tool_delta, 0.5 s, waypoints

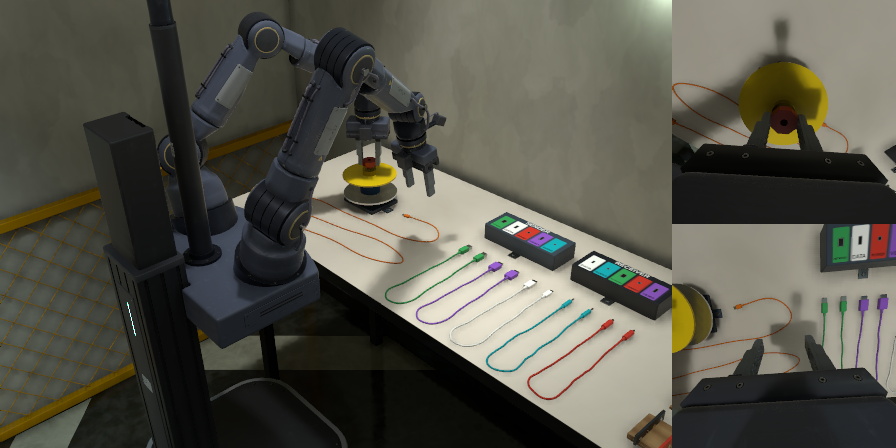R 162 814 1554, 16 98 13, 64 0 -77, 59. L 46 846 1781, 0 100 0, 97 0 -23, 36. Base. Camera 1777, -3 51 86, 100 5 0

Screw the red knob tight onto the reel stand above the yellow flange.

R500500500500500500500 L500498503500500640490 B500500500
